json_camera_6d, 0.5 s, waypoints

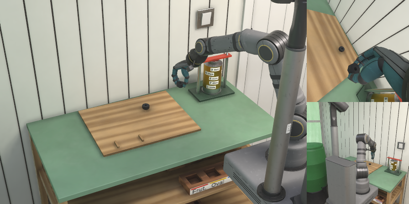R 108 -76 1875, 1 85 52, -72 -36 59, 24, tips 13 20 104, 18 58 105, 3 56 105. Base. Camera 1096, -1 -85 -53
{"arm": {"position": [0.108, -0.076, 1.875], "rotation": [-0.692, 0.384, -0.611, -0.721, -0.358, 0.593], "gripper": 0.024, "thumb": [0.013, 0.020, 0.104], "index": [0.018, 0.058, 0.105], "middle": [0.003, 0.056, 0.105]}, "base": [0.000, 0.000, 0.000]}

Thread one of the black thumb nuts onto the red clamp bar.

{"arm": {"position": [0.162, -0.190, 1.928], "rotation": [-0.386, 0.491, -0.781, -0.923, -0.198, 0.331], "gripper": 0.009, "thumb": [0.013, 0.039, 0.099], "index": [0.017, 0.045, 0.102], "middle": [0.003, 0.051, 0.103]}, "base": [0.000, 0.000, 0.000]}
